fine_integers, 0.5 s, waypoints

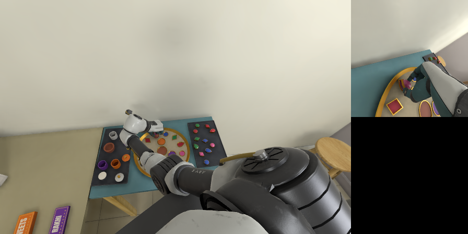R 520 -243 811, 0 0 -100, 6 -100 0, 9, tips 16 30 124, 15 64 125, 7 45 62, -10 42 56, -22 41 51. Base. Head -36 50. Camera 55 -47 1547, 52 -37 -77, -58 -81 0
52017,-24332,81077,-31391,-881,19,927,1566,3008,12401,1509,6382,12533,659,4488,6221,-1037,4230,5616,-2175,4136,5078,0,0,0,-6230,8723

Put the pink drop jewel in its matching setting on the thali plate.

51972,-24226,80072,-31431,-620,-67,0,1700,4301,12013,1708,5083,12134,658,4492,6215,-1044,4216,5662,-2103,4051,5126,8,4,1,-6225,8723
